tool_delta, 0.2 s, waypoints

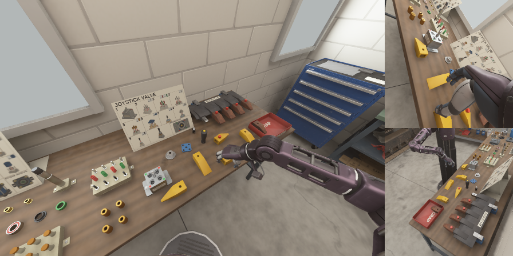R 148 496 278, 5 99 11, -90 0 43, 56, tips 13 5 104, 20 74 105, 5 73 105, -9 34 55, -18 33 50. Base. Camera 652, 0 71 70, 100 0 0

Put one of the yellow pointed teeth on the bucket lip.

R500500500500500500501t500500500i500500500m500500500l501500500 B466547466
